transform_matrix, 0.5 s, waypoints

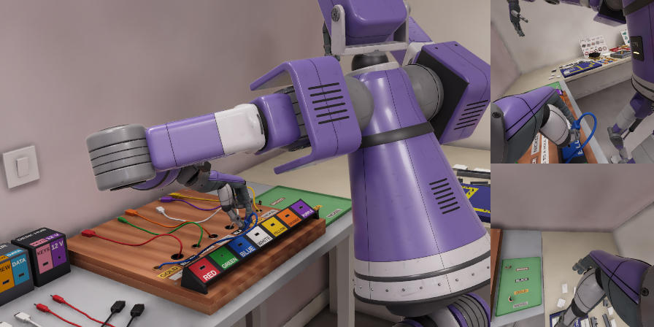R 561 -368 437, -44 18 -88, 83 -29 -47, 96, tips 15 -12 123, 21 106 124, 4 106 125, -13 107 122. L 254 175 145, -31 -21 -93, -31 95 -11, 4, tips 15 -33 124, 16 -60 125, 7 -45 63, -10 -43 55. Base. Camera -771 824 645, 80 -52 -29, -55 -83 -5
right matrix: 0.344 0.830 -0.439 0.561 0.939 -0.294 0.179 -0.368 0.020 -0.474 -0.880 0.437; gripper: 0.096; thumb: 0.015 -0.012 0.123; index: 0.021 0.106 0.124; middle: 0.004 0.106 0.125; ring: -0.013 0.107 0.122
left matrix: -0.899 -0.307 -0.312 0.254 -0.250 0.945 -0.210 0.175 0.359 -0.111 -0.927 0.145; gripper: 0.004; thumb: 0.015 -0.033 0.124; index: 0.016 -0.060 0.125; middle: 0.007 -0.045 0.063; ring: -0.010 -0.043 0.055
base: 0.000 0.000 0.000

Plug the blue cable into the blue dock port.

right matrix: 0.344 0.830 -0.440 0.562 0.939 -0.294 0.179 -0.368 0.020 -0.474 -0.880 0.437
left matrix: -0.899 -0.307 -0.311 0.268 -0.250 0.945 -0.212 0.171 0.359 -0.113 -0.927 0.115; gripper: 0.000; thumb: 0.018 -0.058 0.114; index: 0.020 -0.035 0.114
